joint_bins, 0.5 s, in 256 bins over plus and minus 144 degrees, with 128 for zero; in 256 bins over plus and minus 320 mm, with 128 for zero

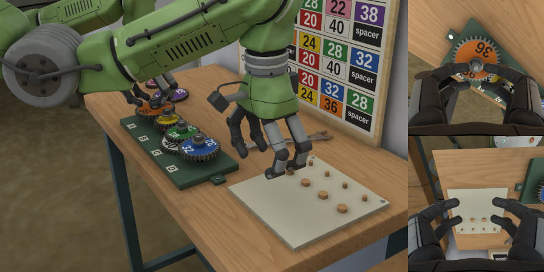R joints 29 -14 56 68 124 143 5, 431 -389 106, 0 0 -100, 0 100 0, 55, tips 19 -35 135, 18 35 135, -18 35 135, -18 -35 135. L joints -28 -19 49 76 129 135 -74, 403 28 60, 0 0 -100, 62 -78 0, 22, tips 18 19 130, 18 -19 131, -18 -17 130, -18 17 130. Torso joints 812. Base. Camera 92 -864 466, 39 79 -47, 88 -47 -7

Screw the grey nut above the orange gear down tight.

128 128 128 128 128 128 128 111 128 128 128 128 128 128 128 128 128 128 128 128 129 136 119 132 126 131 182 42 128 128 128 128 128 128 128 128 128 128 128 128 128 128 128 128
